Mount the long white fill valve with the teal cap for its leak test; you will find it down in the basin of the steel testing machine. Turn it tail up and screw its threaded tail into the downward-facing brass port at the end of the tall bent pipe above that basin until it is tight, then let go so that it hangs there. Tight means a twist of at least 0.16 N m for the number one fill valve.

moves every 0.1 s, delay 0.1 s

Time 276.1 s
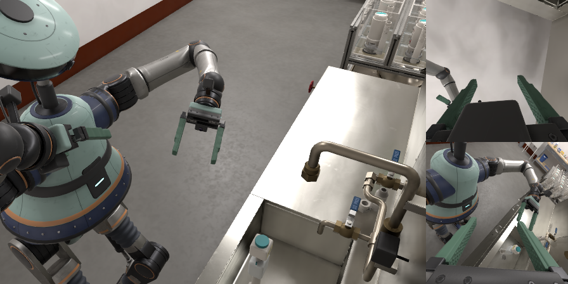C541 R441618384516561578591461512080e385634326 L491654409486518403598519489080e488652538

L527543481483477502500
L528546484487474501500
L528545490492472500500e518508467
L529549495496470500500e518519461
L526549499500470499500e516525459
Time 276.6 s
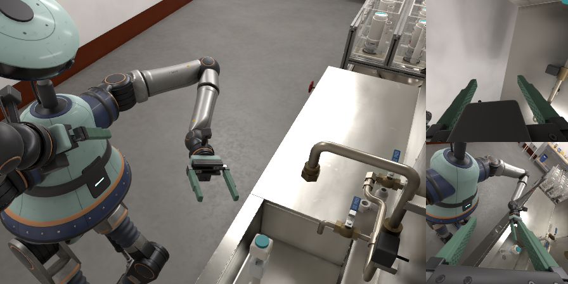C541 R441618384516561578591461512080e385634326 L507681400536493407591524533080e497663523

L523549502504470499500e513527455
L519547506507471499500e509525455
L516545509510472499500
L513544511512473498500
L511542512513474498500
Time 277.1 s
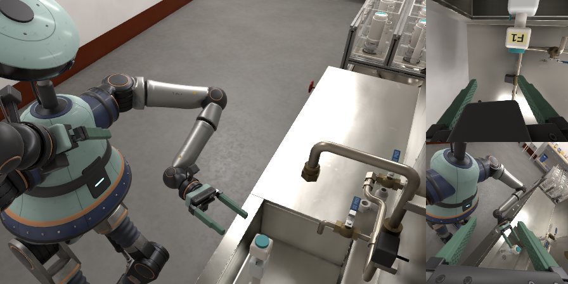C541 R441618384516561578591461512080e385634326 L516707403577502437562512577080e500678500

L507534511512479499500
L504523508509486500500
L503512504504492500500
L502504501501497500500
hold
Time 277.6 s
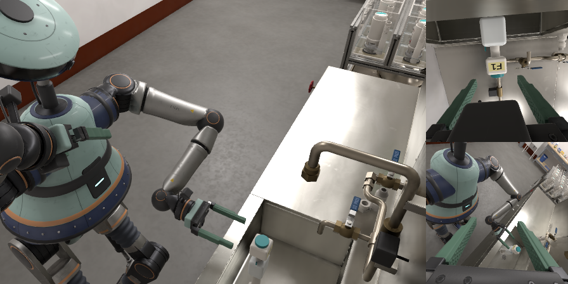C541 R441618384516561578591461512080e385634326 L519718407590509458543500590080e498686490

L500499500
hold
hold
R516504504503506501500
R534509508506512503500
R547513511509516505500
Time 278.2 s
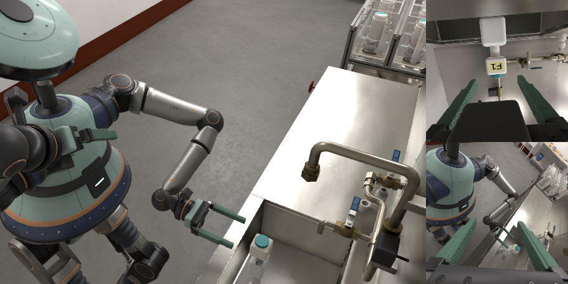C541 R448620385521558579593463502080e387635326 L519718407590509457543500590080e498686490

R554514512511518505500
R555514512511519504500e511504501
R556514512511520504500e511501502
R557514512511521505500
R557515512511520505500
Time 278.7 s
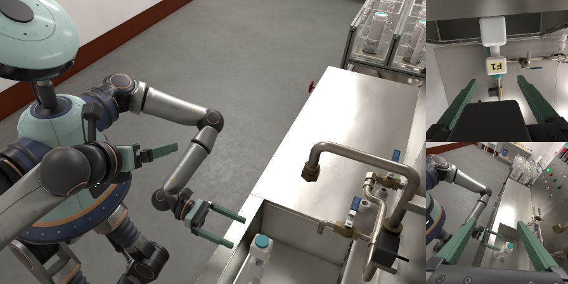C541 R478628391544546577590476463080e394637327 L519718407590509457543500590080e498686490

R557515511511520505500
R557515511511520505500
R557515511511520505500
R555515510510520505500
R545512508509517504500e519489515
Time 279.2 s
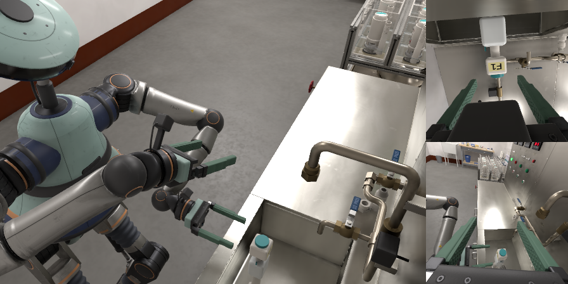C541 R509637397566538565572494430080e406636332 L519718407590509457543500590080e498686490

R532508506506512502500e513490513
R517504503503506501500e507494508
R506500500501502500500
hold
R499500500
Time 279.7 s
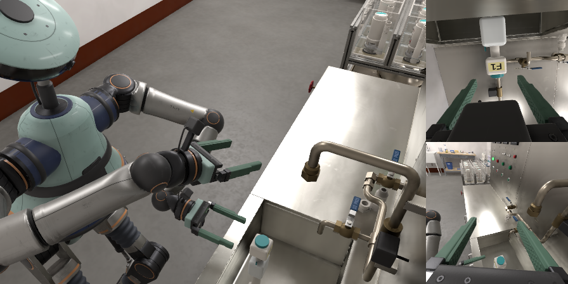C541 R518638398572536559563500423080e410633336 L519718407590509457543500590080e498686490

hold
L501500500
L506503497500501499500
L513506494499501497500
L518509492498501496500e500499496
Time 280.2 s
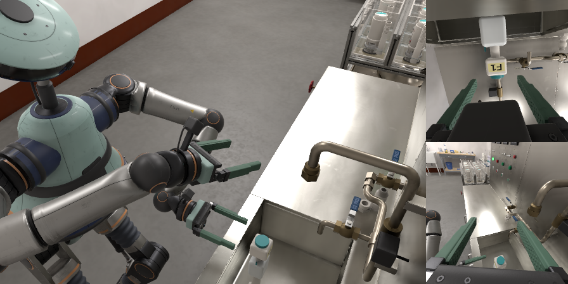C541 R517639398572536559563500423080e410633336 L522719406590506457543500590080e498687490

L521510490498502496500e499500495
L523508489499502497500
L523508489499502498500
L523504489499501498500
L523502488
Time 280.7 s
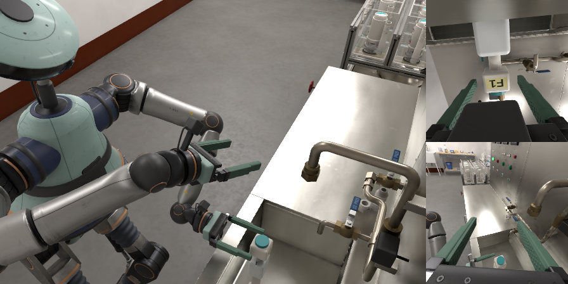C541 R517639398572536559563500423080e410633336 L534723400589500454546500589080e497687487

L519501490
L514500493
L507500497
L502500499
hold
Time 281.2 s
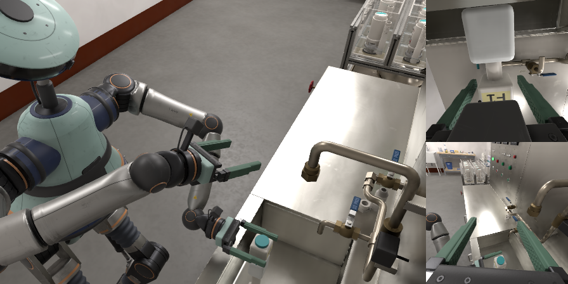C541 R517639398572536559563500423080e410633336 L540723396589500454546500589080e497687485

hold
L500500500500500500464
hold
hold
hold
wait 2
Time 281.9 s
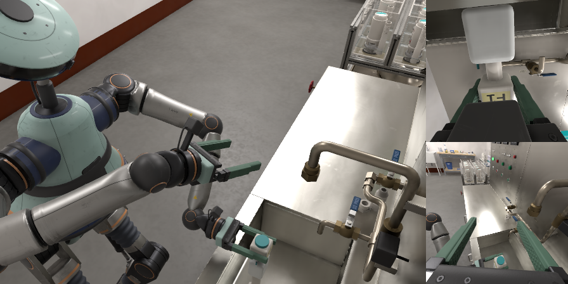C541 R517639398572536559563500423080e410633336 L540723396589500454546500589050e497687485

hold
hold
L500500500500500500490
hold
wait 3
L500487500
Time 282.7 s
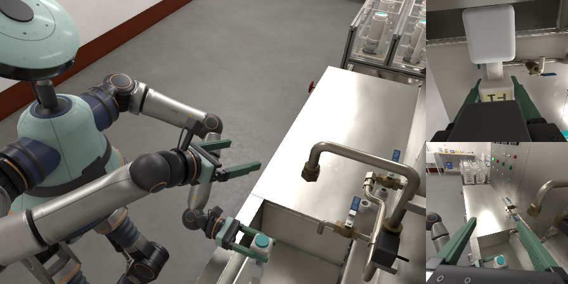C541 R517639398572536559563500423080e410633336 L540723396589500454546500589050e497687485

L500473500
L500461500498500501500e508477507
L500458500496500502500
L501458500490500505500
L502463501483500509500
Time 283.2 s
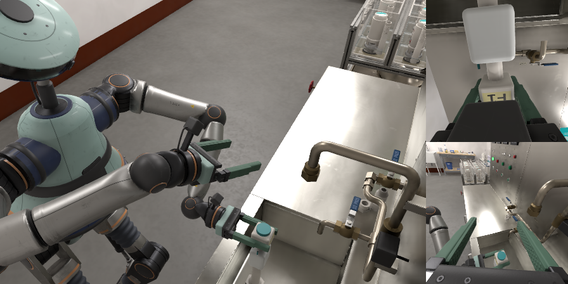C541 R517639398572536559563500423080e410633336 L540706397589501454546505589050e500677489

L503474501477502513500
L504485501473503515500
L505494502472503517500e499507514
L505497502472503517500
L506499502472503517500
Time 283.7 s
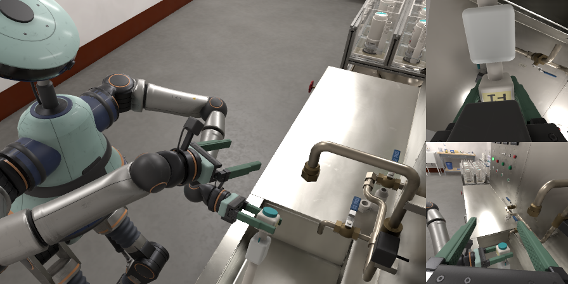C541 R517639398572536559563500423080e410633336 L542697397587502450542550576050e501678496

L506500502472503517500
L506501502473504518500
L505503502473505518500e495511514
L505505500473505519500e495511512
L505507498474505520500e494513510
